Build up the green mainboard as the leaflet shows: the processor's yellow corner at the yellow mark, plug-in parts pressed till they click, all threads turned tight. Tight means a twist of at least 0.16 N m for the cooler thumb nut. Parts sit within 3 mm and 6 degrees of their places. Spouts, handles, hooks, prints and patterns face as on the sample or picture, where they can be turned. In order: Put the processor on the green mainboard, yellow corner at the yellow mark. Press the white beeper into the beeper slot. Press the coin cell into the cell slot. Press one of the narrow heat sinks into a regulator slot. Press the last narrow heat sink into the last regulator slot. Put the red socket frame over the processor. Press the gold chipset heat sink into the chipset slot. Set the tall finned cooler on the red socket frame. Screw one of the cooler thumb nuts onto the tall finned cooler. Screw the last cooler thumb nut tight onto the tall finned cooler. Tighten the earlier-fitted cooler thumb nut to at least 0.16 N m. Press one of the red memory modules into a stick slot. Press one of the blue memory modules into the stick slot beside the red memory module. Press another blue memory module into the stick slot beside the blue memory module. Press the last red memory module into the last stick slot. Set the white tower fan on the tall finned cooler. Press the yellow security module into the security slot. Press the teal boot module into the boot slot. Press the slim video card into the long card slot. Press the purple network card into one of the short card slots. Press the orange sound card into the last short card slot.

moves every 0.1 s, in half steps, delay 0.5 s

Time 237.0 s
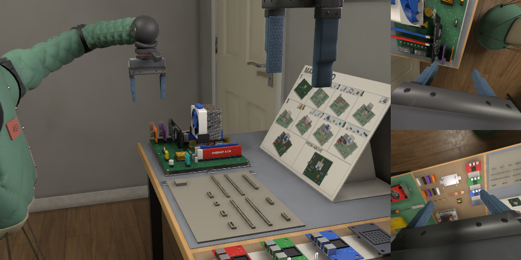C516 R530522377500600500474500597110e425494312 L460567576500600500403500474080e385525676

L492490498
hold
hold
hold
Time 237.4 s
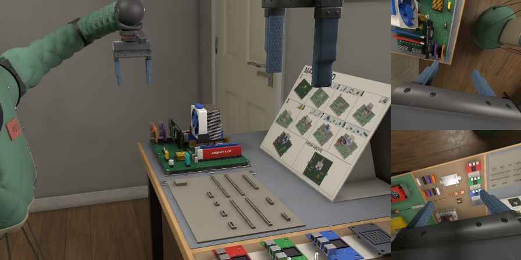C516 R530522377500600500474500597110e425494312 L451554570500600500403500474080e384519675

hold
hold
hold
hold
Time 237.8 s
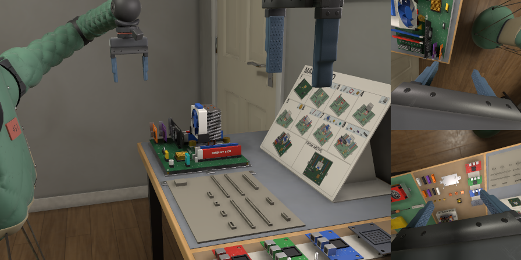C516 R530522378500600500474500597110e426494312 L449552569500600500403500474080e384518675

hold
hold
hold
hold
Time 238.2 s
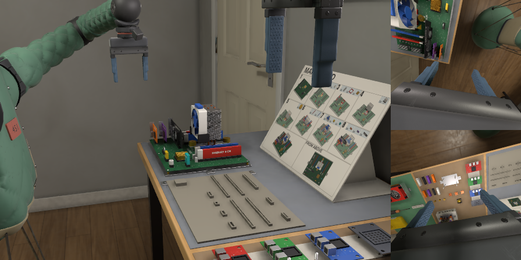C516 R530522378500600500474500597110e425494312 L449552569500600500403500474080e384518675

hold
hold
hold
hold
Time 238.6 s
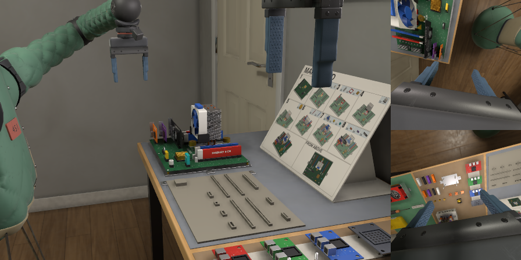C516 R530522378500600500474500597110e426494312 L449552569500600500403500474080e384518675

done
